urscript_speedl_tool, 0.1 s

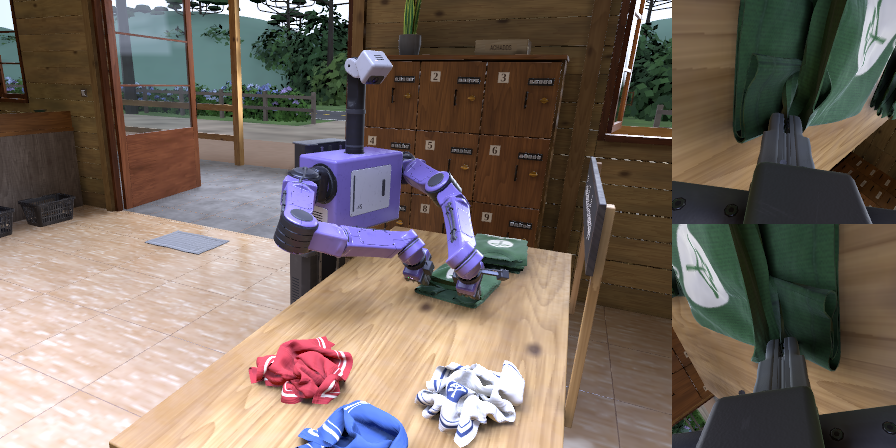R 286 576 1335, 38 72 58, -39 69 -61, 3. L 416 576 1243, 38 72 58, 39 -69 61, 3. Base. Camera 1414, 1 29 96, 100 -2 0

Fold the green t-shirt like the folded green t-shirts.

speedl(in_tool([0.003, -0.016, -0.033, -0.19, -0.02, 0.01]), a=5) # right
rq_move(158) # right
speedl(in_tool([-0.004, 0.024, -0.039, 0.25, -0.03, -0.03]), a=5) # left
rq_move(157) # left
set_base([0.000, 0.000, 0.00])
